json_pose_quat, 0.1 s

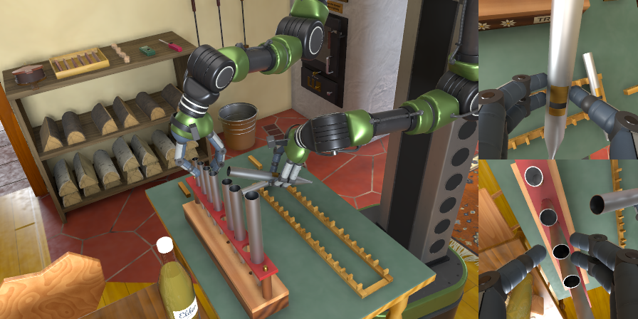R 629 96 227, -11 4 -99, -99 9 11, 25, tips 0 -22 145, 12 21 146, -12 21 146. L 450 80 133, 39 -30 -87, -20 -95 24, 20, tips 0 19 144, 12 -18 146, -12 -18 146. Base. Camera 781 863 767, -24 -79 -56, -93 35 -8
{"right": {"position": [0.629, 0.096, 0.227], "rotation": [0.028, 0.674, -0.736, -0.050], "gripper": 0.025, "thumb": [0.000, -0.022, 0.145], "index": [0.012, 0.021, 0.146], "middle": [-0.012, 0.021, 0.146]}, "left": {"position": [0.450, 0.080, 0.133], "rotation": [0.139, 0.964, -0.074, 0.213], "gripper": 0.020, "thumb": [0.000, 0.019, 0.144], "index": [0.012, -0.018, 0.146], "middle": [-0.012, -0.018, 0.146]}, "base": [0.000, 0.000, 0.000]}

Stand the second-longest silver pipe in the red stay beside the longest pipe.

{"right": {"position": [0.623, 0.104, 0.270], "rotation": [0.028, 0.668, -0.743, -0.046], "gripper": 0.033, "thumb": [0.000, -0.025, 0.146], "index": [0.012, 0.024, 0.147], "middle": [-0.012, 0.024, 0.146]}, "left": {"position": [0.472, 0.122, 0.158], "rotation": [0.171, 0.922, -0.103, 0.333], "gripper": 0.005, "thumb": [0.000, 0.004, 0.138], "index": [0.012, -0.006, 0.142], "middle": [-0.012, -0.006, 0.141]}}
